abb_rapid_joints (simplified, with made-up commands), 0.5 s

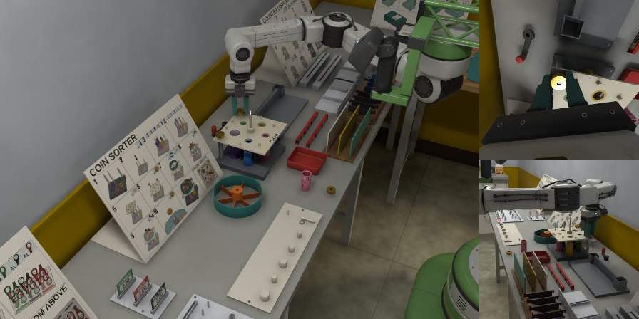R joints 27 95 -94 69 -84 88 108, 905 103 127, 0 0 -100, -92 -40 0, 26. Torso joints 330. Base. Camera 228 1434 1098, 36 -70 -62, -89 -45 -1
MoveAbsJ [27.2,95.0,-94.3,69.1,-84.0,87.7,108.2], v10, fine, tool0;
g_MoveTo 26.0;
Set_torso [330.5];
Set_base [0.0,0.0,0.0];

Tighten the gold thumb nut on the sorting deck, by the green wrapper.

MoveAbsJ [27.1,96.0,-96.1,69.0,-82.2,86.6,160.6], v20, fine, tool0;
g_MoveTo 41.0;
Set_base [0.0,-0.1,0.0];
